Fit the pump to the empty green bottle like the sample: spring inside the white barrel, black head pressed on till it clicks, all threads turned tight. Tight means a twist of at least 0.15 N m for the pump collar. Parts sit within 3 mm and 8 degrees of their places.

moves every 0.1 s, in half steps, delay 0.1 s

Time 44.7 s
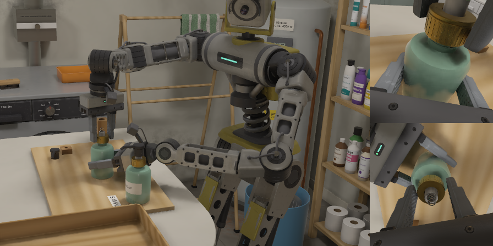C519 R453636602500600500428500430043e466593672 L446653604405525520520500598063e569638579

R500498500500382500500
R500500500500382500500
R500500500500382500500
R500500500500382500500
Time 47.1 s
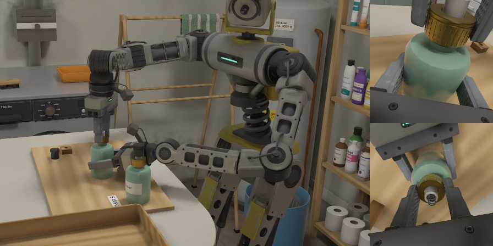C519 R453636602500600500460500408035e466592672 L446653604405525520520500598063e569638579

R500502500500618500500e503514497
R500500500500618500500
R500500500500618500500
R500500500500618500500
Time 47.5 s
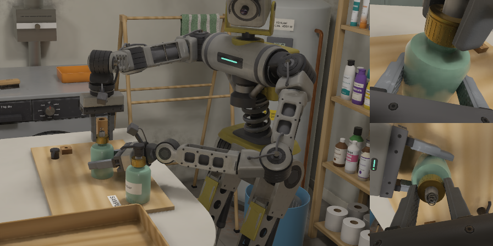C519 R453636602500600500404500474035e466594672 L446653604405525520520500598063e569638579

R500500500500620500500
R500500500500620500500
R500500500500618500500
R500500500500618500500
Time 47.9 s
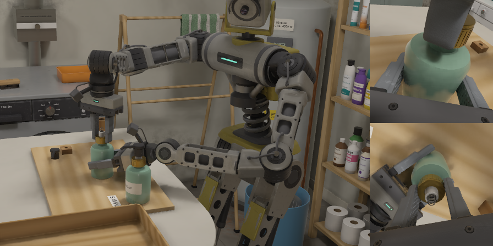C519 R453636602500600500420500560035e466595672 L446653604405525520520500598063e569638578

R500500500500618500500
R500500500500618500500e504512499
R500500500500618500500
R500500500500618500500
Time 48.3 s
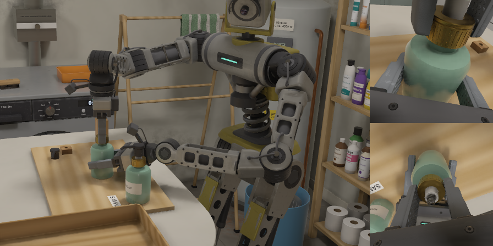C519 R453637602500600500496500600035e467597671 L446653604405525520520500598063e569638579

R500500500500618500500
R500500500500618500500
R500500500500618500500
R500500500500618500500e508514493
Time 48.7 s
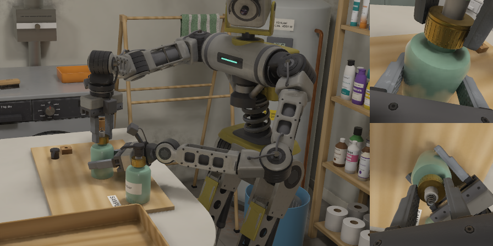C519 R453637602500600500576500565035e468599671 L446653604405525520520500598063e569639579

R500500500500610500500
R500500500500568500500
R500500500500524500500
hold
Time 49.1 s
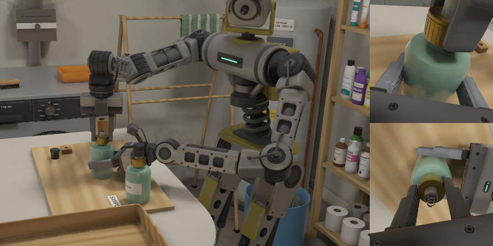C519 R453637602500600500600500508035e469601670 L446653604405525520520500598063e569638579

hold
R500500500500500500510
R500500500500500500508
hold
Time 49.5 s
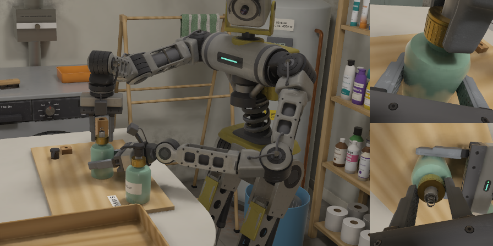C519 R453637602500600500600500507045e469601670 L446653604405525520520500598063e569638579

hold
R500500500500492500500
R500500500500450500500
R500500500500406500500
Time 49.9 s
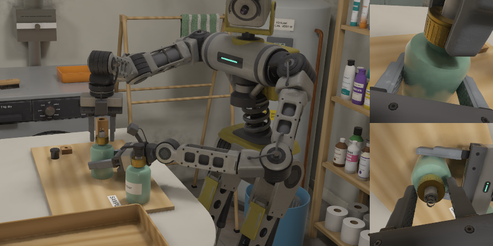C519 R453637602500600500599500514043e469601670 L446653604405525520520500598063e569638579

R500500500500386500500
R500500500500382500500
R498500501500382500500
R498500501500382500500
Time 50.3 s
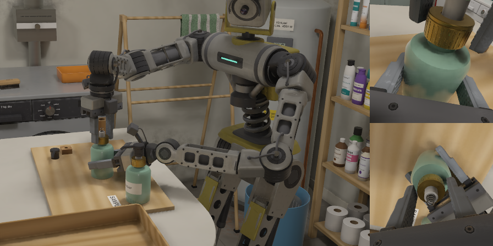C519 R453637602500600500554500584043e468599671 L446653604405525520520500598063e569638579

R500500500500382500500
R500500500500382500500
R500500500500382500500
R500500500500382500500
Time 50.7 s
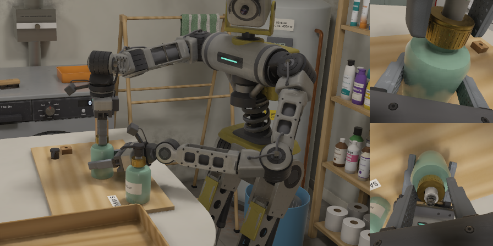C519 R453637602500600501468499595043e467596671 L446653604405525520520500598063e569638579

R502500499499382498500
R500500500499382498500e500502500
R498500501500382500500
R500500500500382500500
